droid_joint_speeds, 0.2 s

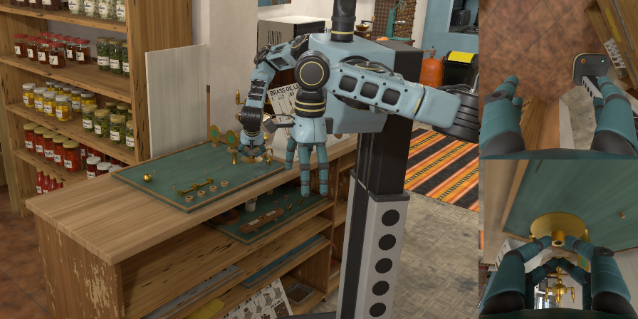R joints 46 74 -96 135 40 -105 83, 223 -374 88, -13 -60 -79, 98 -20 0, 16, tips 19 -16 130, 19 16 131, -19 6 128, -19 -6 128. L joints 93 116 -74 133 -78 105 -72, 263 429 335, 0 0 -100, 0 -100 0, 112, tips 19 66 131, 19 -66 131, -19 -66 131, -19 66 131. Torso joints 783. Base. Camera 552 1350 751, -15 -92 -37, -99 16 1

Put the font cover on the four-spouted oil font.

[0.21, 0.23, 0.19, -0.04, 0.20, 0.04, -0.39, 0.99, 0.000, 0.000, 0.000, 0.000, 0.000, 0.000, 0.000, 0.000, 0.000, 0.000, 0.000, 0.000, 0.00, 0.00, 0.00, 0.00, 0.00, 0.00, 0.00, 0.00, 0.000, 0.000, 0.000, 0.000, 0.000, 0.000, 0.000, 0.000, 0.000, 0.000, 0.000, 0.000, 0.000, 0.000, 0.000, 0.00]
